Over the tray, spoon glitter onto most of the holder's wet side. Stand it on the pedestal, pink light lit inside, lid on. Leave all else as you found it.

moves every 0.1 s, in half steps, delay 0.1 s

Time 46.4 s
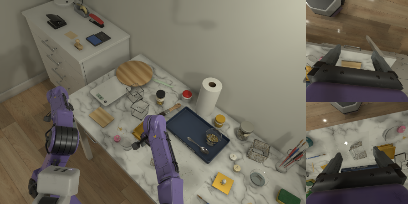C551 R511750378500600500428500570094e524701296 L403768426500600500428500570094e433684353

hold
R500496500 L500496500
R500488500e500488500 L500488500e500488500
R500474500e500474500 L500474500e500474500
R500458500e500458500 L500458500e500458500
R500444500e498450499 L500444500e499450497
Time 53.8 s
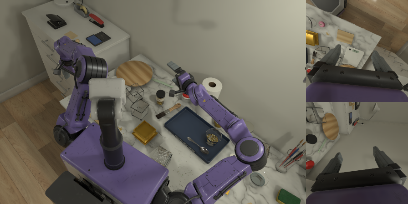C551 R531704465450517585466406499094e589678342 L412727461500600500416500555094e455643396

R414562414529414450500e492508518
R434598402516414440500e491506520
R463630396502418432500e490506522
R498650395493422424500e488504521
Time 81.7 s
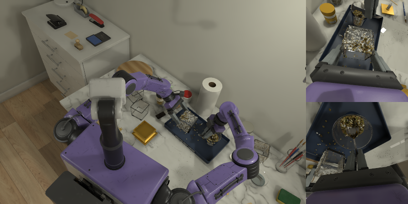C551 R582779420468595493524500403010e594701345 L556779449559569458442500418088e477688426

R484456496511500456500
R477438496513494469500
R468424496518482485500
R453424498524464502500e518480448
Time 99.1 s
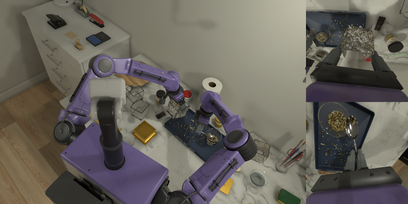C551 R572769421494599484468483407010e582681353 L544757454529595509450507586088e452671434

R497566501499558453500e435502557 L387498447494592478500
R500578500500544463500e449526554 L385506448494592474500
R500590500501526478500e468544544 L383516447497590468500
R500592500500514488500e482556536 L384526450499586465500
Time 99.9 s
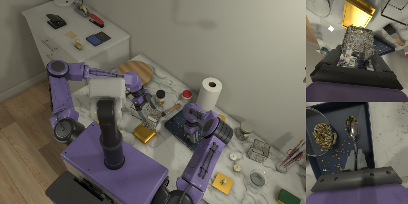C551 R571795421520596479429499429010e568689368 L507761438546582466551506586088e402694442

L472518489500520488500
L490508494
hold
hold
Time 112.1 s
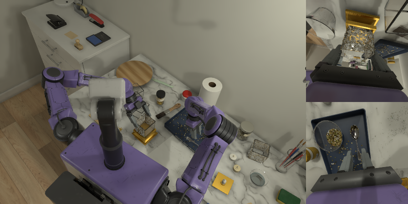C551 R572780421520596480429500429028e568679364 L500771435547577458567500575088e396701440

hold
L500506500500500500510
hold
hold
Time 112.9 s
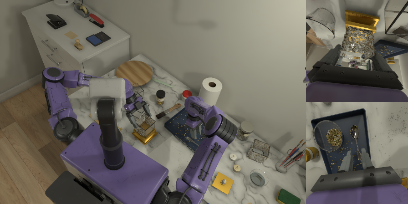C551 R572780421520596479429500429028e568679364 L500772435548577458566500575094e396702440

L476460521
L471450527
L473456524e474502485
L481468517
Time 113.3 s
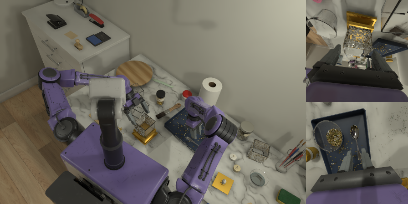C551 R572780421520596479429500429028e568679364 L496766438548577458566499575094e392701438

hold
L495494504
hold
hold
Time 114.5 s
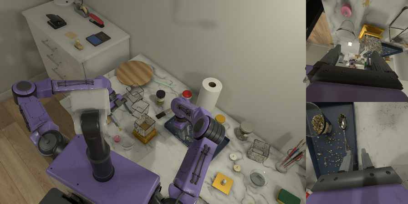C551 R553780418522596482437500422028e557679362 L473762429552577464558499582094e374701418

hold
R511510509 L512506511
hold
hold
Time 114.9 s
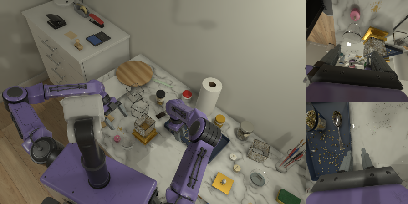C551 R550781417522596482439499421028e553679360 L470762427553577465556500583094e367701409

hold
hold
hold
L503502502
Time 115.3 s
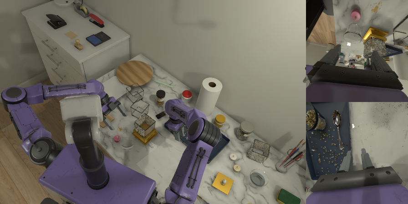C551 R549780417523596482439500420028e553679360 L469762426553577465556499583094e367701409

hold
hold
hold
hold
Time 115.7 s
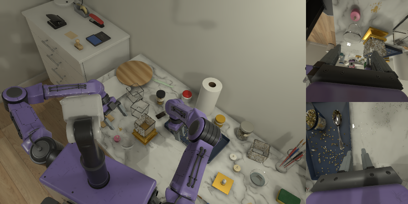C551 R549780417523596482439500420028e553679360 L469762426553577465556500583094e367701409

hold
R509492492502500501514 L496506500505506503464
R518480480502498504500 L489516496512512507500
R539466460504498505500 L481534494522524515500
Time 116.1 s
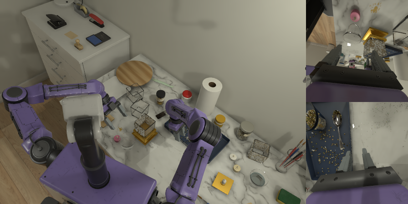C551 R550780417522596483439500420042e553679360 L469763426552578465557499582073e367701409

R556460442505496507500 L477552492529534521500
R575460425506498510500 L477566492533544526500
R583468416506496510500e582460402 L481574494536550530500
R588478410507496511500 L486578497533552531500
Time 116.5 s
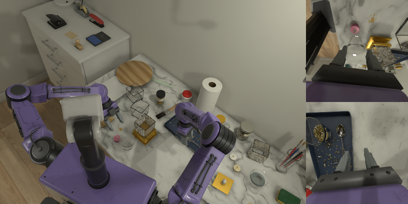C551 R560773407518597486441500419042e561671351 L465771425535589470573494568058e370700411

R589486408506496510500 L489574499530548531500
R589494408506496510500 L494558499523538525500
R589500408506496510500 L496540500515528518500
R589508408506496510500e566516381 L498520499508516509500
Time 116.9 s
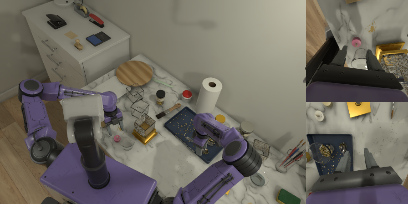C551 R575771392512599491443500418042e575666332 L464783425512597479589498546058e380698417

R589514408507496511500e561530381
R588524410506496510500e555542384 L500502500
R585534413506496510500 L500500500
R576546419506496510500
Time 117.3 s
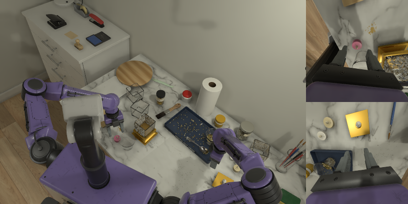C551 R590773376506600496445500416042e586670312 L464785425508598481591500541058e384698419

R569552429507496508500
R554550446506498506500
R538540462502498504500
R520524481
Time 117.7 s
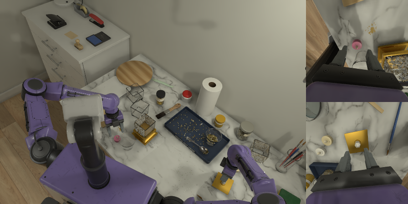C551 R602782365500600500447500415042e592680296 L464785425509598481591500541058e383698419

R508510491500500500500
R501502498
hold
hold
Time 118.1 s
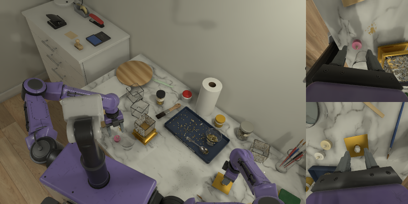C551 R603784363500600500447500415042e592682294 L463785425509598481591500541058e383698419

R499506502 L501508498
R497516501 L502518497
R495530501e507516508 L501532494e506518506
R495540501 L502542492
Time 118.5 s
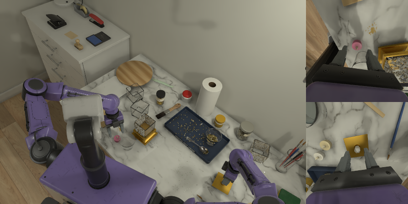C551 R603785363500600500447500415042e593682295 L464787424508598481591500541058e384698419

R496546500 L503546490
R498546499 L503544490
R500538500 L502534492
R500526500 L502524497
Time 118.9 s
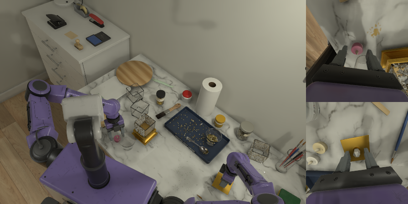C551 R602793363500600500447500415042e594685298 L464794423508598481591500541058e386702420

R500514500 L501512498
R498506499500500500460 L500506500500500500460
R500502500500498500460 L500500500500500500460
R500500500500498500475 L500500500500500500460
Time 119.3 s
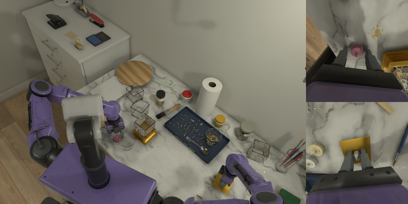C551 R602796363500600500447500415020e594687300 L464797422508598481591500541038e387703421

L500500500500500500490
L500500500500498500490
L500502500500498500490
L500504500500496500500
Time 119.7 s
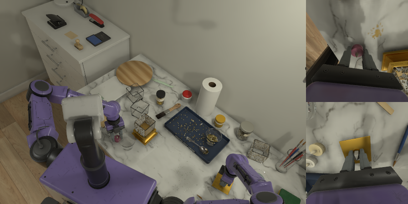C551 R602796363500600500448500415020e594687300 L464797422509598481591500541035e387703421

L500508500500492500500
L500510500502484501500
L500512500502466501500
L500514500502446504500e490502497
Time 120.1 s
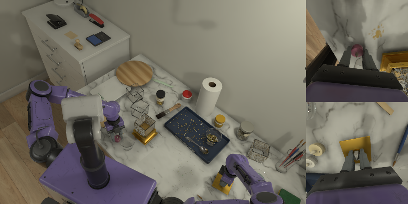C551 R602796363500600500448500415020e594687300 L464797422510598482588500547035e387703421

L499514502502428504500
L499514502502416504500
L499514502502410501500
L497514501500410500500e490498494
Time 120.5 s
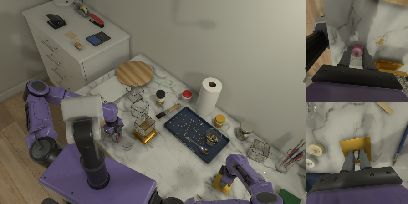C551 R602796363500600500448500415020e594686300 L465797423515598489562500578035e385702420

L497514501498412499500e485500494
L497514501498416496500e490506494
L497514501498432496500e495500497
L498514499497450498500e498506499
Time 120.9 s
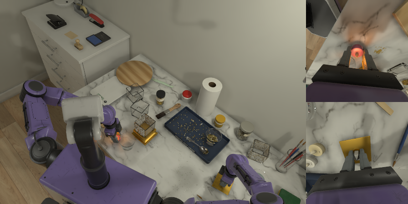C551 R602796363500600500448500415020e594687300 L465797423520598498516499599035e382701418

L498514499498472499500e502504501
Le503504502
hold
hold
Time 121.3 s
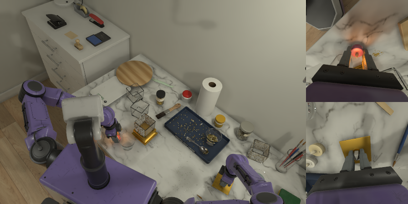C551 R602796363500600500448500415020e594687300 L465797423521598501500499600035e381700418

hold
hold
hold
R500500504
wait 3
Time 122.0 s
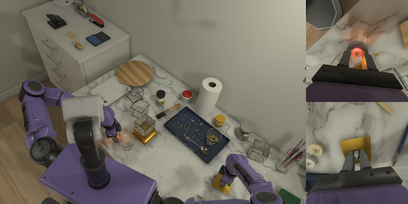C551 R602796363500600500448500415020e594686300 L465797423522598501499499600035e381700418

R499488502 L494502499
R496474502 L489488499
R488450509 L482462499
R477430517e489472487 L479432500e457482475
R458418533 L478410499499504502500e452480468
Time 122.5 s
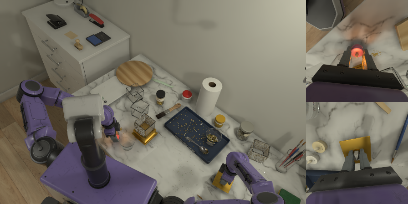C551 R601791364500600500448500415020e594685299 L463794423521598500499500600035e379699417

R439420546 L484400500499508502500
R422426559 L501394505499518502500
R413434568 L521392507499528502500
R408442572 L548394513501538503500
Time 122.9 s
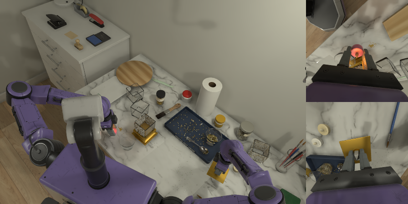C551 R591777372500600500448500415020e591677301 L461776423521598499505500600035e372695411

R407448574e470458568 L569402516501544503500e561454526
R404452574e466466571 L590420519499548502500
R404456574e464470571 L604438523500548500500
R404462574e458472573 L614462526498548499500
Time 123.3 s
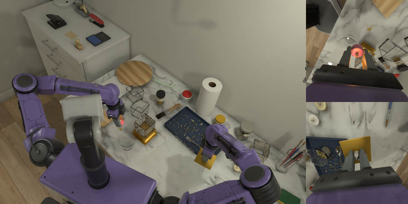C551 R575768385501600500448500415020e585669313 L473760426518598494531500595035e380687415

R411468571e459478571 L620482527499546497500
R426476557 L617506525499544497500
R448486542 L608524525500542496500
R472494521 L583530520500534496500
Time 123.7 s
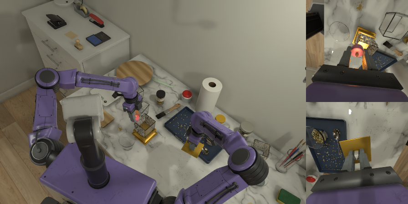C551 R560763396501600500448500415020e578665325 L493758431516598488555501583035e401685421

R490498510 L557528514502524497500
L530518508501512498500
hold
R498498499
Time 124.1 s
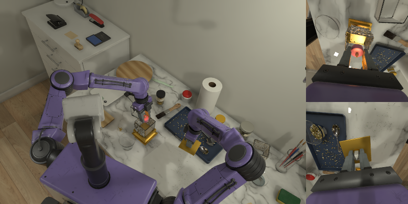C551 R558762398500600500448500415020e576664328 L502762433515598486567500575035e414689424

hold
hold
hold
hold
R501500498
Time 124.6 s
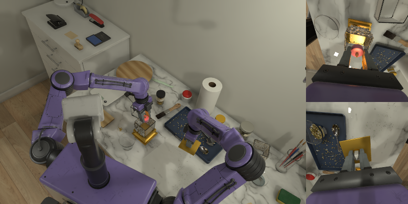C551 R558762398500600500448500415020e576664328 L502762433515598486567500575035e414690424

hold
hold
R501498498
hold
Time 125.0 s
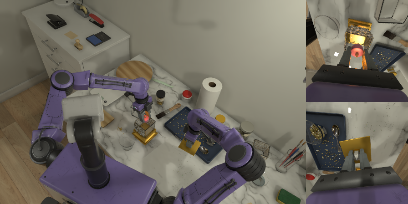C551 R558762397500600500448500415020e576664328 L502762433515598486567500575035e414690424

hold
hold
hold
L500506500
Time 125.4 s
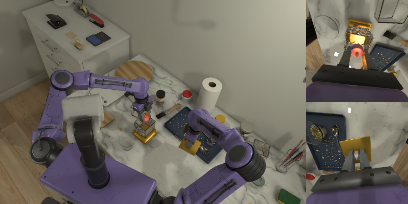C551 R558762397500600500448500415020e576664328 L502762433515598486567500575035e414690424

L500514500
L498530499
L498542499
L498556499e503530506
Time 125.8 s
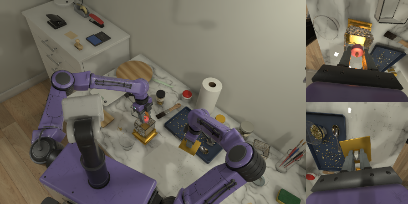C551 R558762397500600500448500415020e576664328 L502764433515598486567500575035e414690424

L501566498e503536506
L500570500
L500566500
L500556500
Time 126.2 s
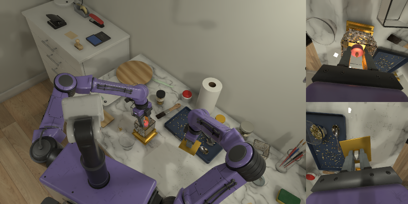C551 R558762397500600500448500415020e576664328 L502775433515598486567501575035e415696425

L500544500
L498530499
L500518500
hold
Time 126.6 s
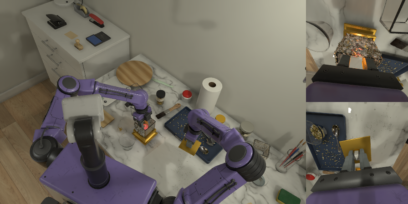C551 R558762397500600500448500415020e576664328 L502783433515598486567501575035e417700425

hold
hold
hold
hold
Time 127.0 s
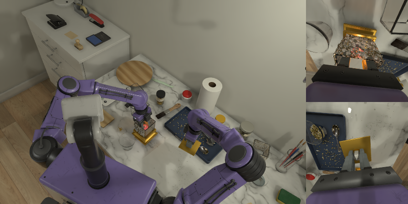C551 R558762397500600500448500415020e576664328 L502784433516598486566500575035e417700425

hold
hold
hold
hold
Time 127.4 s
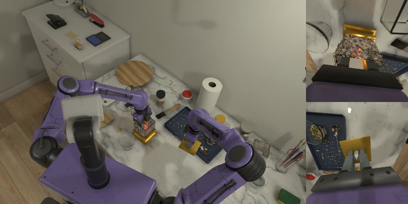C551 R558762397500600500448500415020e576664328 L502784433516598486567500575035e417700425

hold
hold
L498504499500500500510
L498504499500500500503
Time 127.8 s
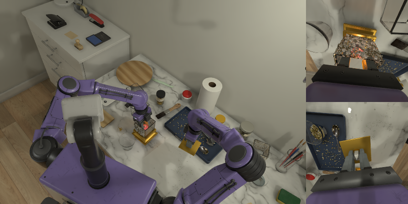C551 R558762397500600500448500415020e576664328 L502784433516598486567500575035e417700425

R499500502 L500500500
R493494505500502500500 L500490500500500500497
R480486511 L500474500
R457476526500504500500 L500448500e488478498
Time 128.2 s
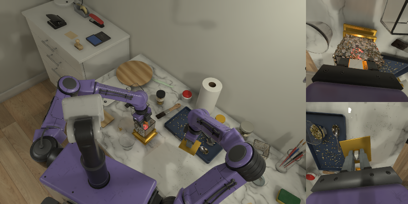C551 R558762398500600500448500415020e576664328 L502784433516598486567500575037e417700425

R435470541500506500500 L498428499e490470497
R415470555500508500500 L498412503e485460494
R401472563502510501500 L495408509e483460493
R395480567502510501500 L487410527
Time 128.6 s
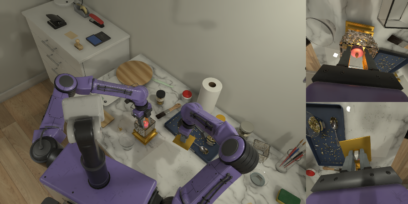C551 R549758403500600500445500417020e570662334 L502773433516598486566500575037e415695425

R395488567502510501500 L474420550
R394496568500510500500 L459438580
R393502570500510500500 L449454602
R393506570500510500500e425528570 L444472613
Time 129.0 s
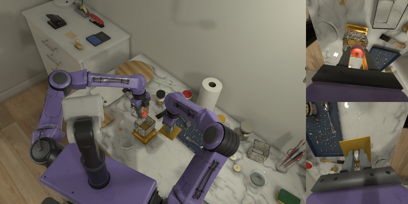C551 R531755415500600500440500420020e558661345 L499759440516598486566500575037e411690424

R394512568502508501500e427538567 L445484612e491516504
R400520565502508501500 L455492591e500516504
R409526558502508501500 L468496564e502514504
R429526547502508501500 L482498536e503506502
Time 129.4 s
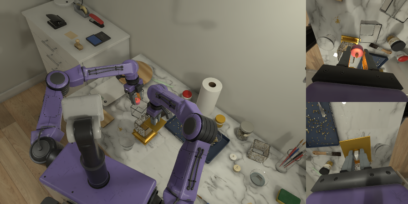C551 R513757426500600499436500423020e544667357 L489755459516598486567500575037e409691424

R452522532 Le502504501
R477514517
hold
hold
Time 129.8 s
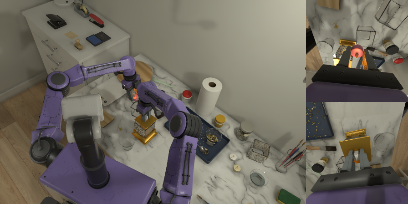C551 R502761433500600500433500425020e536673363 L487755463516598486567500575037e409692424

R500500500
hold
L500500500500500500490
L500500500500500500490
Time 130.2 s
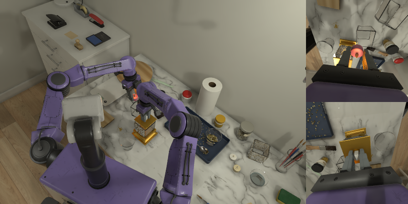C551 R502761433500600500433500425020e536674363 L487755463516598486567500575037e409692424

L501500498500500500490
L501500498500500500490
R504498498 L499500497500500500490
R514494492 L500498500500500500490
